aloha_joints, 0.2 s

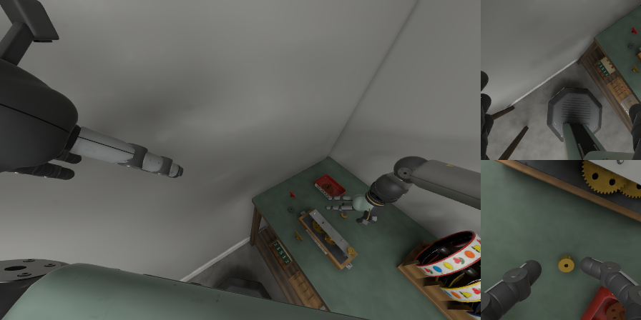R joints 89 64 -113 98 -66 -4 58, 475 -409 95, 0 0 -100, 42 91 0, 36, tips 0 -28 145, 23 98 133, 0 26 147, -23 103 129. L joints 23 132 65 144 -66 67 -82, 244 194 593, 42 0 -91, 0 -100 0, 126, tips 0 76 145, 23 -74 147, 0 -74 147, -23 -74 147. Torso joints 847. Base. Camera 131 11 752, 66 10 -74, 15 -99 0
[0.395, 2.311, 1.127, 2.511, -1.153, 1.172, -1.431, 1.00, 0.000, 0.076, 0.145, 0.023, -0.074, 0.147, 0.000, -0.074, 0.147, -0.023, -0.074, 0.147, 1.545, 1.111, -1.977, 1.706, -1.144, -0.067, 1.017, 0.29, 0.000, -0.028, 0.145, 0.023, 0.098, 0.133, 0.000, 0.026, 0.147, -0.023, 0.103, 0.129, 0.847, 0.000, 0.000, 0.000]

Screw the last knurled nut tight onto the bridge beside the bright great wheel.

[0.396, 2.310, 1.128, 2.510, -1.153, 1.173, -1.431, 1.00, 0.000, 0.076, 0.145, 0.023, -0.074, 0.147, 0.000, -0.074, 0.147, -0.023, -0.074, 0.147, 1.501, 1.026, -1.980, 1.542, -1.100, -0.021, 0.909, 0.29, 0.000, -0.028, 0.145, 0.023, 0.102, 0.129, 0.000, 0.026, 0.146, -0.023, 0.103, 0.129, 0.847, 0.000, 0.000, 0.000]
